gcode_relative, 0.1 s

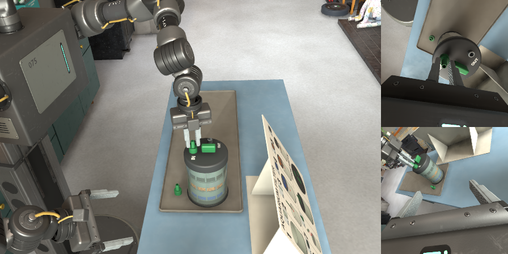R 447 -322 239, 57 66 -49, 55 -75 -37, 110. L 546 -5 220, 0 0 -100, 91 42 0, 19. Camera 779 -793 901, -23 76 -60, 97 24 -6

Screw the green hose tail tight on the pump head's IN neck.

T2 G91 G1 X0.4 Y-0.4 Z0.5 A0.0 B0.1 C11.5 S19.4
